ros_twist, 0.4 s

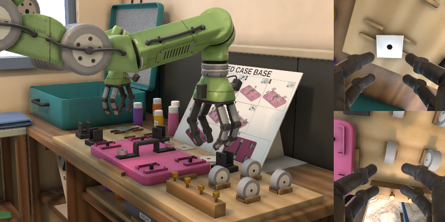R 487 -233 134, 0 0 -100, 21 -98 0, 34, tips 18 -25 147, 18 25 147, -18 24 146, -18 -24 146. L 574 418 91, 0 0 -100, -92 -40 0, 44, tips 19 30 146, 18 -30 147, -18 -30 147, -18 30 147. Base. Camera -167 -1060 404, 53 83 -19, 84 -54 0

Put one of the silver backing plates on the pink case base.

right_twist: {linear: {x: 0.000, y: 0.000, z: 0.000}, angular: {x: 0.00, y: 0.00, z: 0.00}}
right_gripper: {position: 0.034}
right_thumb: {thumb_x: 0.000, thumb_y: 0.000, thumb_z: 0.000}
right_index: {index_x: 0.000, index_y: 0.000, index_z: 0.000}
right_middle: {middle_x: 0.000, middle_y: 0.000, middle_z: 0.000}
right_ring: {ring_x: 0.000, ring_y: 0.000, ring_z: 0.000}
left_twist: {linear: {x: 0.001, y: 0.000, z: -0.060}, angular: {x: 0.00, y: 0.00, z: 0.00}}
left_gripper: {position: 0.043}
left_thumb: {thumb_x: 0.000, thumb_y: 0.000, thumb_z: 0.000}
left_index: {index_x: 0.000, index_y: 0.000, index_z: 0.000}
left_middle: {middle_x: 0.000, middle_y: 0.000, middle_z: 0.000}
left_ring: {ring_x: 0.000, ring_y: 0.000, ring_z: 0.000}
cmd_vel: {linear: {x: 0.000, y: 0.000}, angular: {z: 0.000}}
